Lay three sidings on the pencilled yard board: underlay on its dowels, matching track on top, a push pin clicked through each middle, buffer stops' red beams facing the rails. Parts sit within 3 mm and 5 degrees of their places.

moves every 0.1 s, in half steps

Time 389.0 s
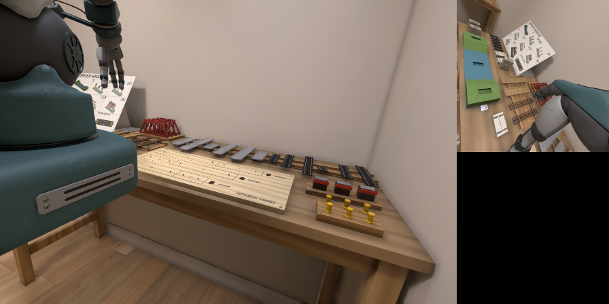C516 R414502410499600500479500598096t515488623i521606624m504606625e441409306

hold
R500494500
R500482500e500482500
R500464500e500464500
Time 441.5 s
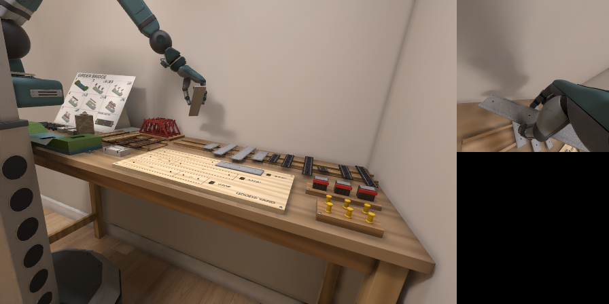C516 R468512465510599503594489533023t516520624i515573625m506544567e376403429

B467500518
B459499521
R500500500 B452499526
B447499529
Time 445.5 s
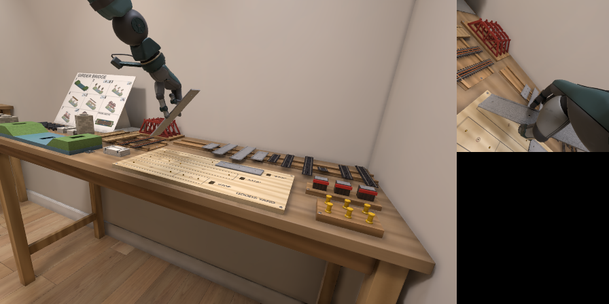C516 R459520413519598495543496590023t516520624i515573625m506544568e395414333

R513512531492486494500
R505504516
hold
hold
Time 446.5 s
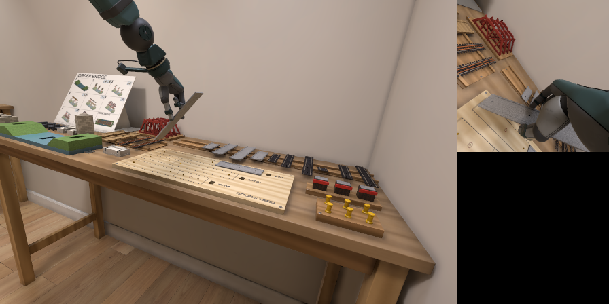C516 R461523417522597494538497592023t516520624i515573625m506544568e397418337

R502552508500498498500
R506548504
R512546496500500498500
R520542491498500496500
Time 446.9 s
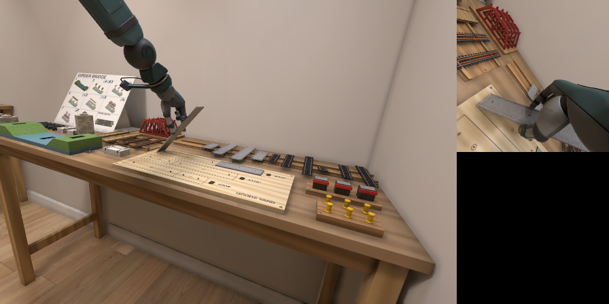C516 R463533417523597494538497593023t516520624i515573625m506544568e400424341

R526540489498498496500
R526542489498498496500
R522544491498500496500
R516540493500500496500
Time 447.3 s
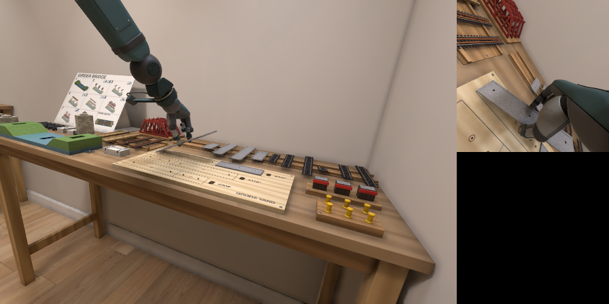C516 R468542415526596492537497593023t516520624i515573625m506544568e404430343

R510532494
R506524496
R504516498
R504512498
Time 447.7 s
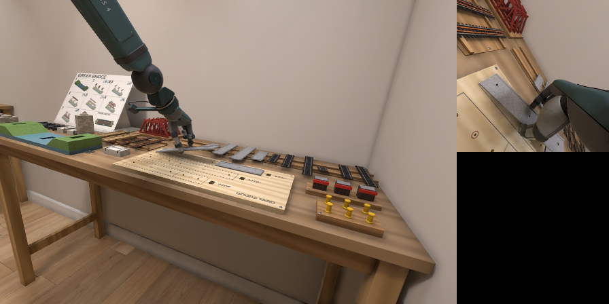C516 R469547415527596492537497593023t516520624i515573625m506544568e406433344

hold
hold
hold
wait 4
R500504498
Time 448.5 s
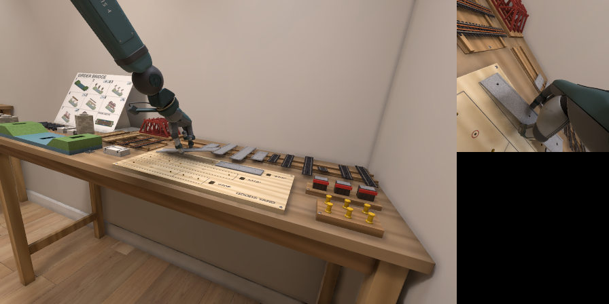C516 R469547414527596492537497593023t516520624i515573625m506544568e407434344

R502508498
R502510498
R502510498
R500510498
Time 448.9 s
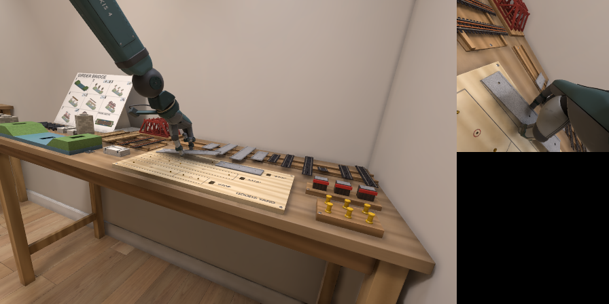C516 R470549414527596492537497593023t516520624i515573625m506544568e407435344

R500510500
R500508500
R500506500
hold
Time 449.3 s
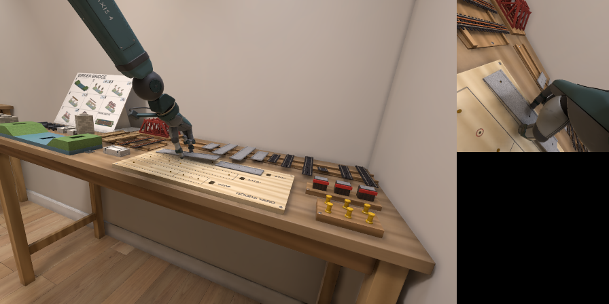C516 R470551414527596492537497593023t515520624i515573625m506544568e408436345

Rt500503500i501496499
R500502500t500501500i500499500
Rt500499500i500501500
Rt500497500i500503500
Rt500495500i500504500
hold
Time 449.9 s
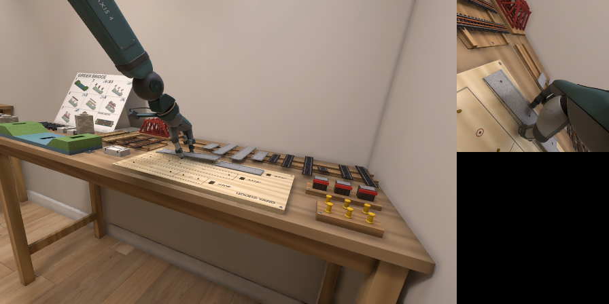C516 R470551414527596492537497593026t515519624i515576625m506544568e408436345

Rt500495500
hold
Rt501496500
hold
Rt501496501
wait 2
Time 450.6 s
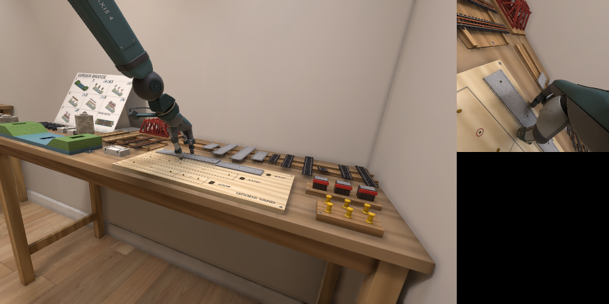C516 R470551414527596492537497593032t515514624i515578626m506544568e408436345

R498502496t502498500
R496502492500500500500
R496502492
R496502494
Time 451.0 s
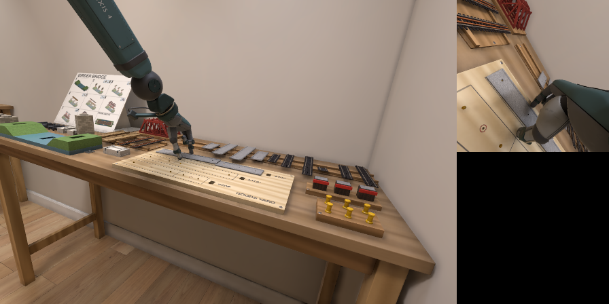C516 R469551413527596492537497593032t516514624i515578626m506544568e408435344

hold
R498502496
Rt501499500
hold
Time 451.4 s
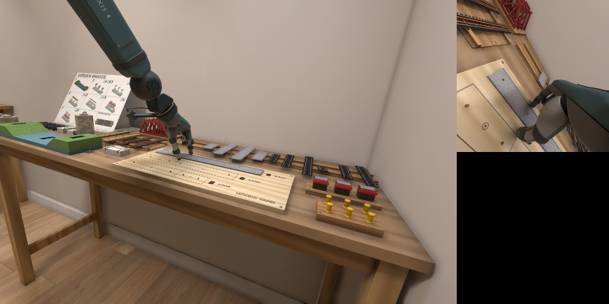C516 R469551412527596492537497593032t516514624i515578626m506544568e408435344

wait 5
R500488502
R500474504502502500500
R500460500506506502500t500501500i500501500m500500501
R496456492508512506500t499501500m500500503
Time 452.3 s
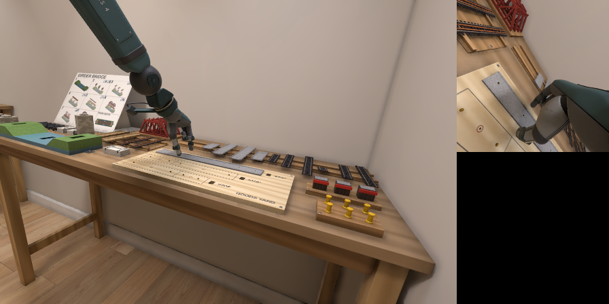C516 R469546412526596493539496592032t516513624i515578626m506544568e406432343

R493464484512520510500m500500504
R491476480513524515500m500500504
R491484478515526517500m500500503
R491486478515528517500
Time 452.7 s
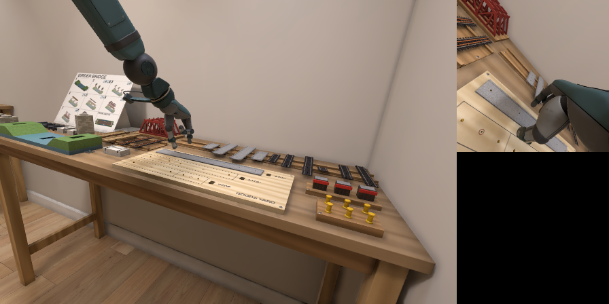C516 R467540409517599498554492584032t516514624i515579625m506544573e405426339

R491488478515528515500m500500501
R491488478515526515500
R491488478515526515500
R491488478517528515500
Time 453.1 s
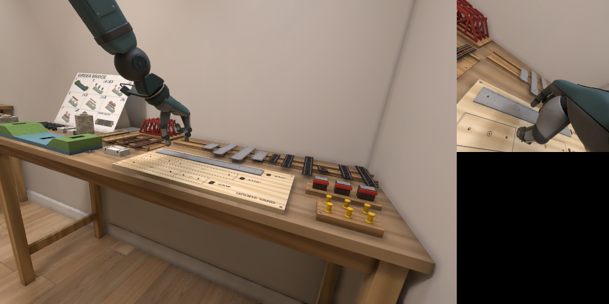C516 R464538405507599508570490571032t516514624i515579625m506544574e403422336

R489488478517528515500
R489488478515526515500
R489488478515526515500
R489488476517526515500
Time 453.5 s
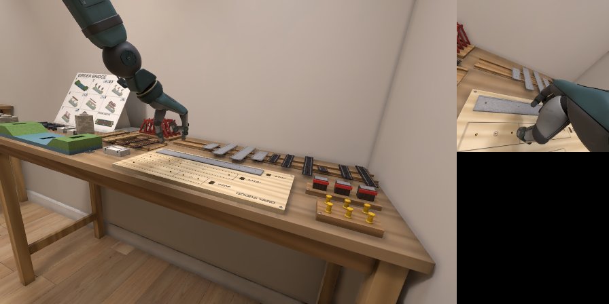C516 R462535401499598520583490555032t516514624i515579625m506544574e402418333

R489488476517526517500
R489488478515526515500
R491490482514522513500
R493494486512518510500
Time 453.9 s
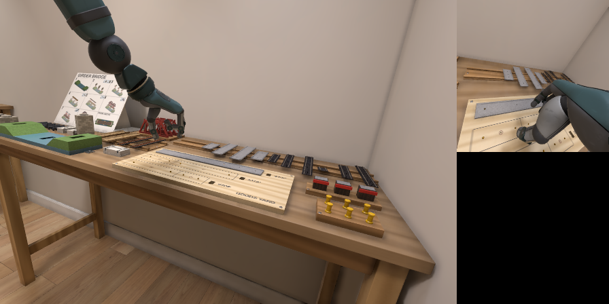C516 R459533396493595532592494538032t516514624i515579625m506544574e400415330

R496496492
hold
R500500498500500500500
hold
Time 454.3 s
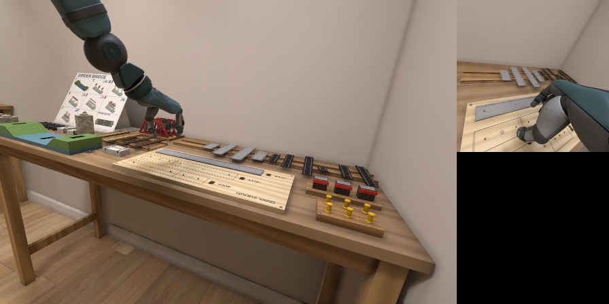C516 R459532395492593535594495534032t516514624i515579625m506544574e400414329

hold
B504500497
B511500492
B520500486
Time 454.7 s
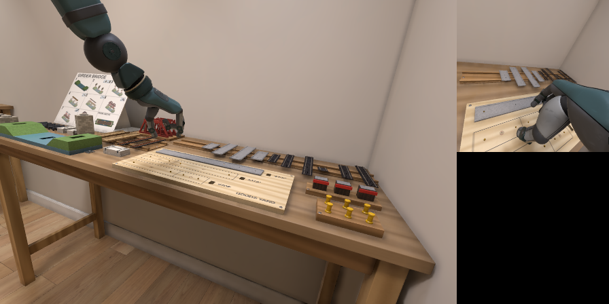C516 R459532396493593535594495533032t516514624i515579625m506544574e400414330

B529500481
B537499475
B544499470
B550498466
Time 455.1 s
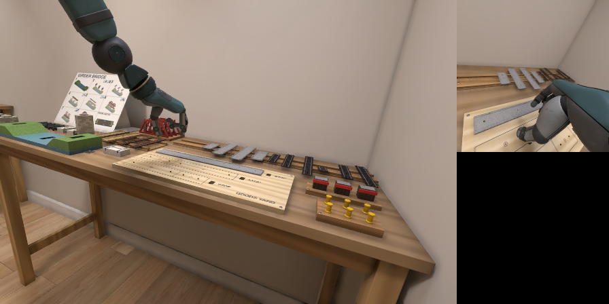C516 R460532402495593536596495527032t516514624i515579625m506544574e397414341

B556498463
B562498459
R502500500 B567497457
B570497454
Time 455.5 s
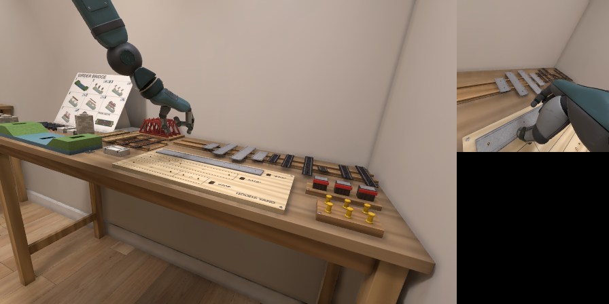C516 R464532413499593536599495515032t516514624i515579625m506544574e394414359

B572497453
B574497453
B575496450
B574496451
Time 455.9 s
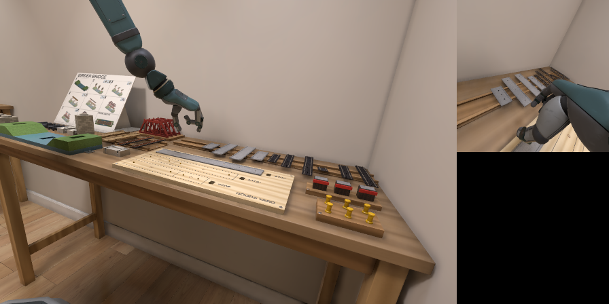C516 R470532426504593535600495501032t516514624i515579625m506544574e393414382

B573497453
B570497456
B567497456
B563497458
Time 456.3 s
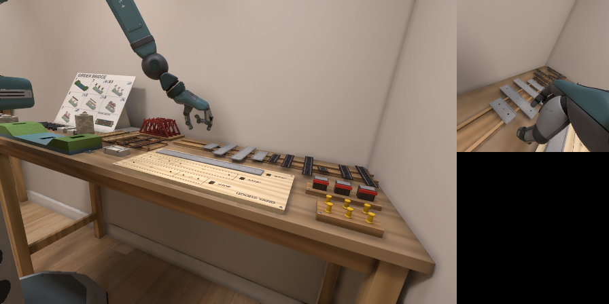C516 R477532437509593534599495488032t516514624i515579625m506544574e395414404

B558498463
B552498467
B545498471
R499500498 B538499475
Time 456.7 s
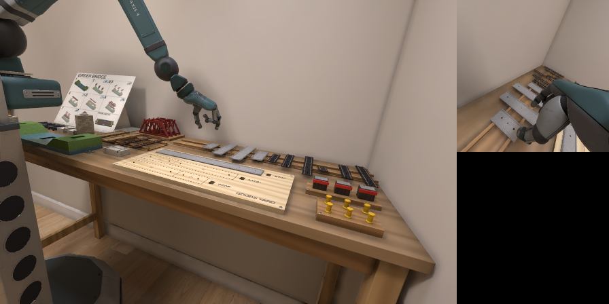C516 R484532444512593533597495478032t516514624i515579625m506544574e399414420

B530499482
R498500501 B521499487
B513499491
hold
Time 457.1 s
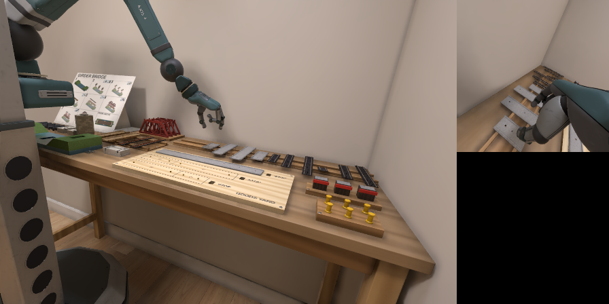C516 R487532449514593533596495474032t516514624i515579625m506544574e401414428

hold
hold
hold
hold
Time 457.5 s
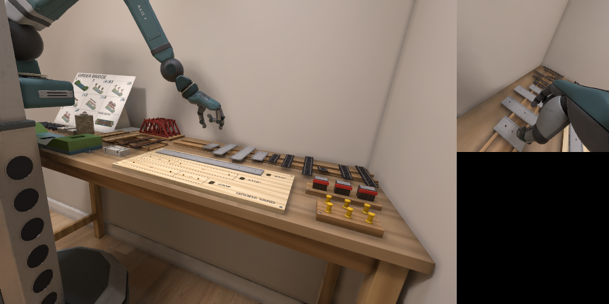C516 R487532448514593533596495474032t516514624i515579625m506544574e401414428

R499502498 B500500500
R494514494506506501500
R492526491510512501500
R491532489513514501500
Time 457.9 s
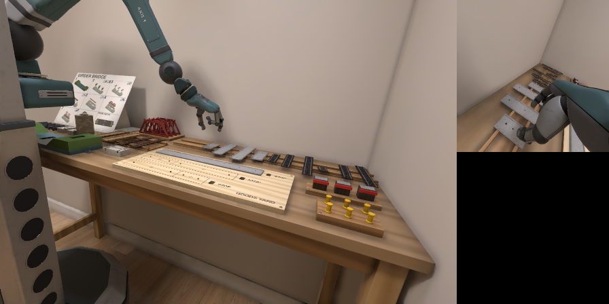C516 R486535448515592536595497470032t516514624i515579625m506544574e402415428

R491528489512514500500
R489526490510512501500
R492522491508510502500
R497514495506506501500
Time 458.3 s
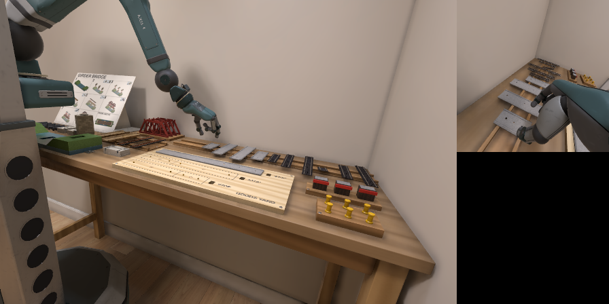C516 R484540446517590541592500461032t516514624i515579625m506544574e405418427

hold
hold
hold
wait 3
R506522524504500495500
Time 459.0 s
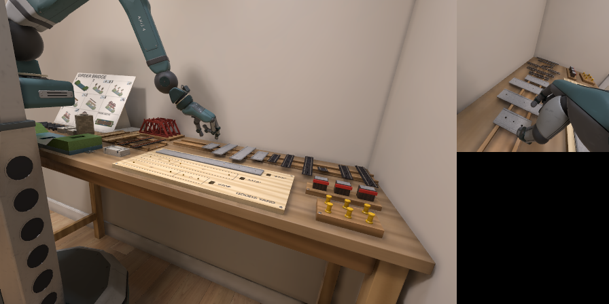C516 R484541446518589541592500460032t516514624i515579625m506544574e405418427

R513544546509498492500
R513550542
R507540522
R502526506502500499500
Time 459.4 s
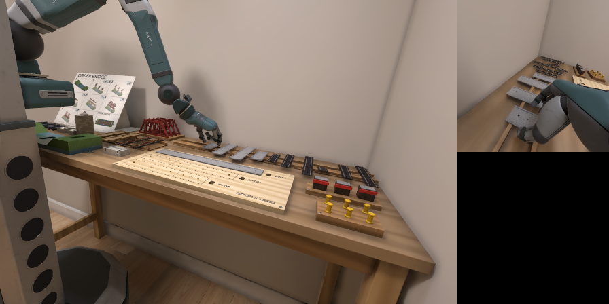C516 R486550453520587545592499461032t516514624i515579625m506544574e411426431

R499518503
R500512500
R500508500
R499504498
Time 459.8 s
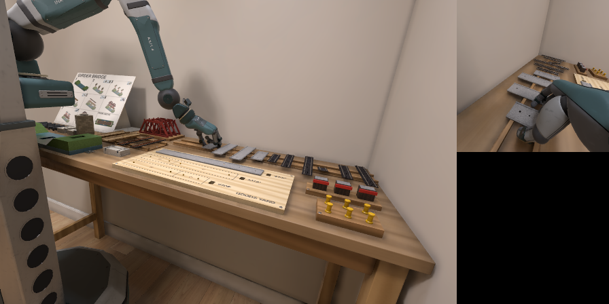C516 R486553453521587546592498461032t516514624i515579625m506544574e413429431

R500502500
Rt499505501i500495500
hold
Rt499505500i500495500
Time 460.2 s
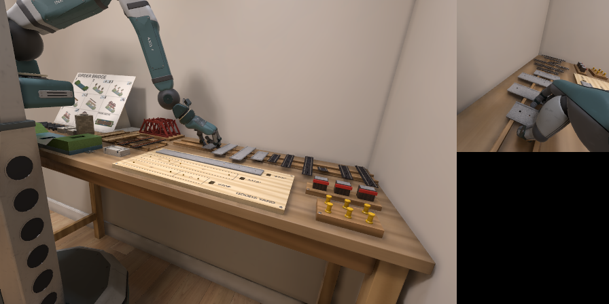C516 R486553453521587546592498461028t516516625i515575626m506544574e413429432

Rt499505500i500494500
Rt499505500i500494500
Rt499500500i500499500
Rt499504499i500496499m500500499
Rt500507499i501495499m500500497
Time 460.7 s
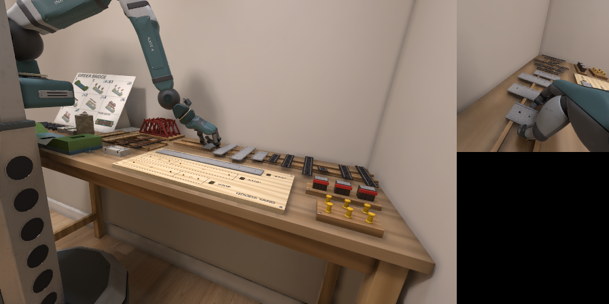C516 R486553453521587546592499461025t516518625i515572625m506544573e413429432

Rt500508499i501493499
Rm500500497
Rm500500497
Rm500500497
Rm500500497
R500500500
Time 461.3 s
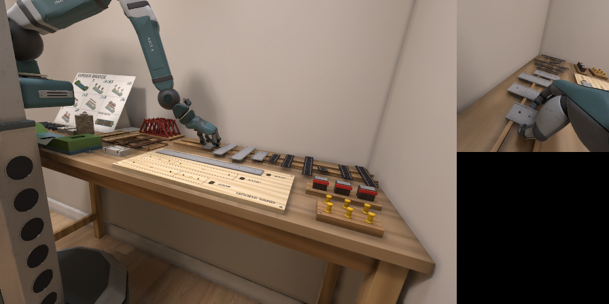C516 R486553453521587546592499461024t516518625i515571626m506544568e413429432

R500488500m500500497
R502472499499500498500t499506499i500495499
R509452496496498498500t500505499i500496499m500500499
R524440494492494498500m500500501
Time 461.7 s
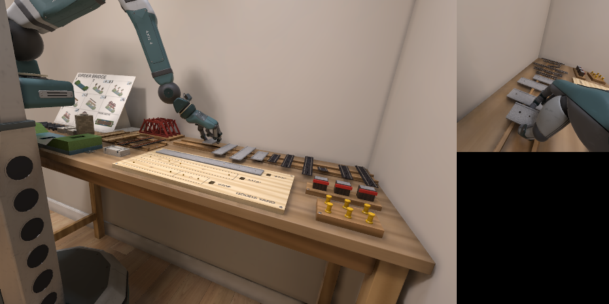C516 R488546453521587544593497462024t515519624i515572625m506544566e410425431

R552444488483490499500m500500502
R577454479476484499500
R592464474471480500500
R595468470471478500500
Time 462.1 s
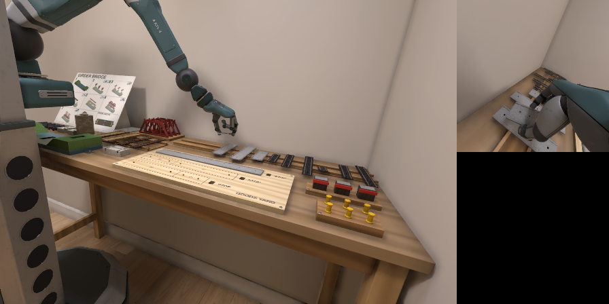C516 R503537448516594531596492475024t515519624i515572625m506544567e409424428

R594470465471478500500
R595472462471478500500
R594472461471478500500
R592472457471478500500t501506499i501494499
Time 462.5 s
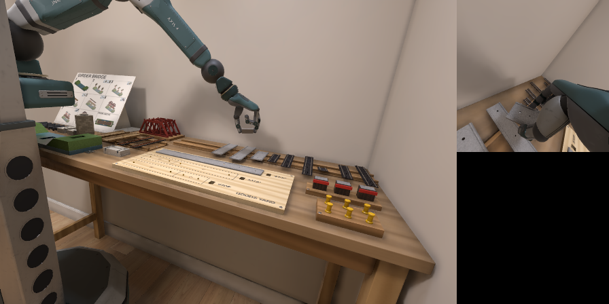C516 R523531440512598513599489493024t515519624i515572625m506544567e415431426

R591472453471478500500
R587474453473478499500t501507499i501493499m500500499
R575478458476482499500
R556482469483486499500m500501498
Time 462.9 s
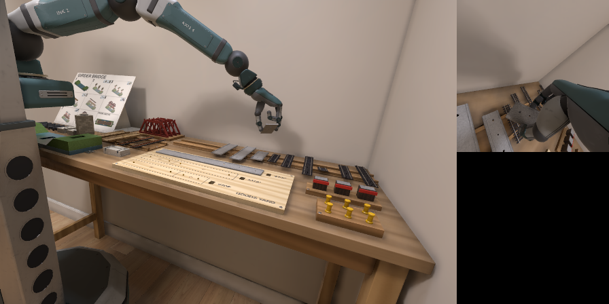C516 R539527431510599497599490509024t516519624i515572625m506544567e422444423

R531488482490492499500
R512494492t500505499i500494499
Rt500504500i500496500m500500501
Rm500499502
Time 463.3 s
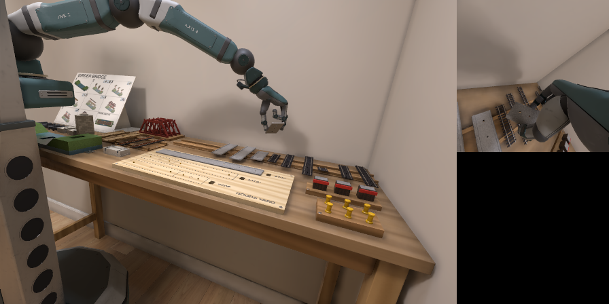C516 R542526429511599494599490512025t516519624i515572626m506545566e424449422

hold
Ri501495499 B497500501
B491500504
B483500508
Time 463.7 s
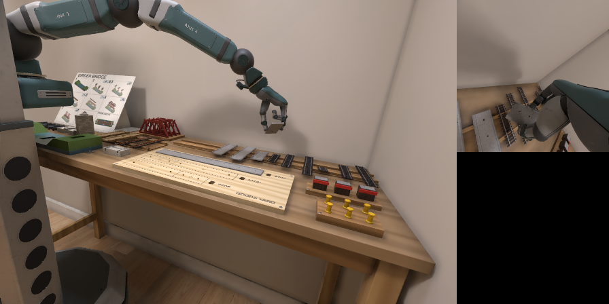C516 R541526429511599494599490513024t516518625i515572626m506544567e424449421

B476500511
B469500513
B463500516
B456499519
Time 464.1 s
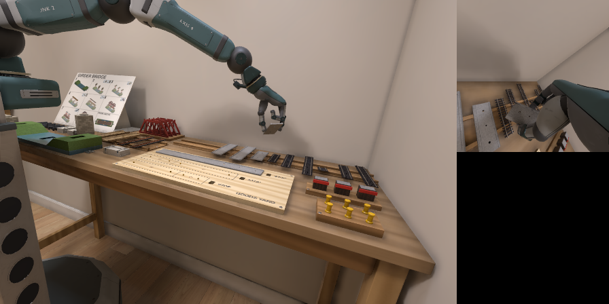C516 R539526423511599495598490517024t516518625i515572626m506544567e422449412

B451499522
R498498501 B446499523
B441499525
B436498529
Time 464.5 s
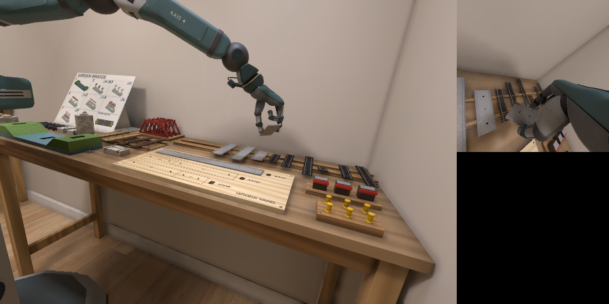C516 R535526414512599496597490523024t516518625i515572626m506544567e419449396

R500500500 B432498531
B430498531
B427498531
B425498533
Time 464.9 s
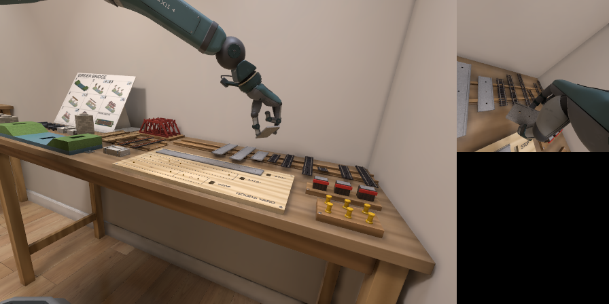C516 R530526403512599497594490532024t516518625i515572626m506544567e417449374

B424498534
B424497534
B424497534
B424498533
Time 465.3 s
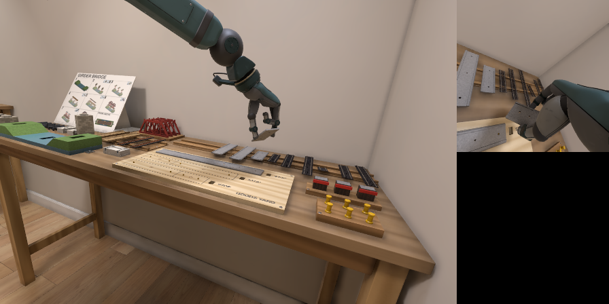C516 R527526390512599498590490542024t516518625i515572626m506544567e417449350

B425498531
B427498532
B431498531
B434498529
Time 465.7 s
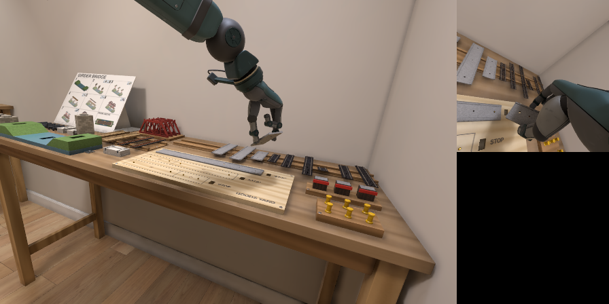C516 R525526377512599499586490550024t516518625i515572626m506544567e420449327

B438498528
B442498526
B448498522
B454499519
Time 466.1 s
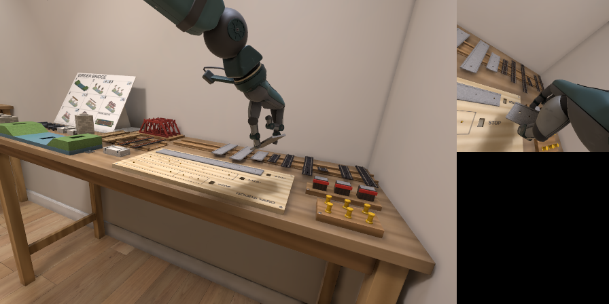C516 R524526368512599500582490556024t516518625i515572626m506544567e423449309

B460499516
R502500500 B465499515
R500500500 B472499513
B479499508
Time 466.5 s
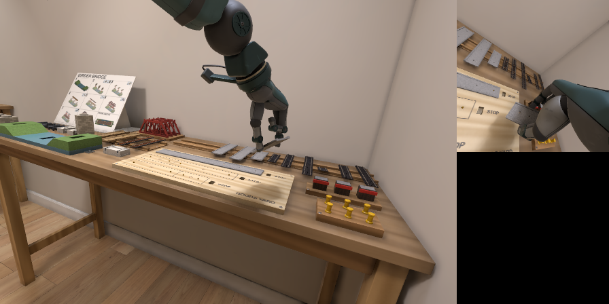C516 R525526362512599501580490559024t516518625i515572626m506544567e426449298

B486499505
B493499503
hold
hold
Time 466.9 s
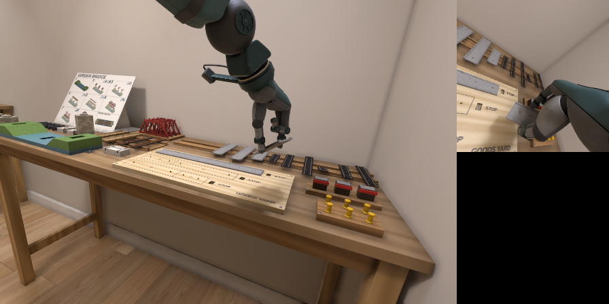C516 R525526360512599501580490559024t516518625i515572626m506544567e427449295

hold
hold
hold
hold
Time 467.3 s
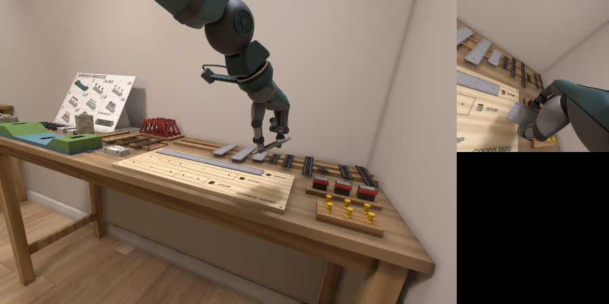C516 R525526361512599501580490560024t516518625i515572626m506544567e427449295

hold
hold
R476504509498494498500
R451508518494486496500
R425512526490478494500
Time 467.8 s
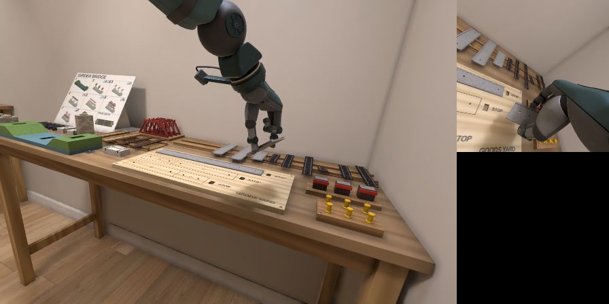C516 R520527362514599499577490563024t516518625i515572626m506544567e425445296

R411514528488474495500
R403518529488472495500
R399518529488472495500
R399518525488470493500
